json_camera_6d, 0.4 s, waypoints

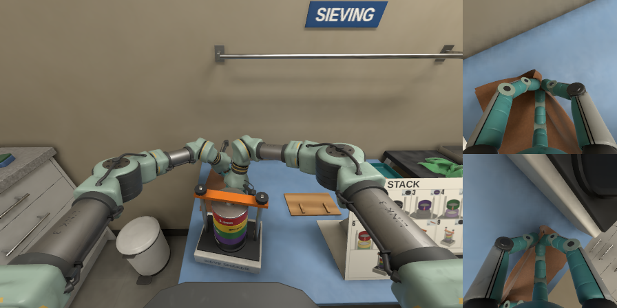R 1 194 666, -18 90 40, -98 -15 -12, 1, tips 0 -11 146, 5 5 144, -6 4 144. L -1 76 808, 43 38 82, 89 -31 -33, 3, tips 0 10 145, 8 -4 144, -7 -4 144. Base. Head 0 36. Camera 1389, 0 -81 -59
{"right": {"position": [0.001, 0.194, 0.666], "rotation": [0.048, 0.411, -0.910, -0.982, -0.146, -0.118], "gripper": 0.001, "thumb": [0.000, -0.011, 0.146], "index": [0.005, 0.005, 0.144], "middle": [-0.006, 0.004, 0.144]}, "left": {"position": [-0.001, 0.076, 0.808], "rotation": [-0.124, -0.874, 0.471, 0.892, -0.305, -0.332], "gripper": 0.003, "thumb": [0.000, 0.010, 0.145], "index": [0.008, -0.004, 0.144], "middle": [-0.007, -0.004, 0.144]}, "base": [0.000, 0.000, 0.000], "head": [0.001, 0.627]}

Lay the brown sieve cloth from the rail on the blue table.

{"right": {"position": [0.025, 0.205, 0.671], "rotation": [0.045, 0.412, -0.910, -0.985, -0.135, -0.110], "gripper": 0.000, "thumb": [0.000, 0.000, 0.140], "index": [-0.005, -0.003, 0.137], "middle": [0.005, -0.003, 0.136]}, "left": {"position": [0.022, 0.088, 0.814], "rotation": [-0.124, -0.874, 0.470, 0.892, -0.306, -0.333], "gripper": 0.000, "thumb": [0.000, 0.002, 0.140], "index": [-0.003, 0.002, 0.137], "middle": [0.004, 0.002, 0.137]}, "base": [0.000, 0.000, 0.000], "head": [0.001, 0.625]}
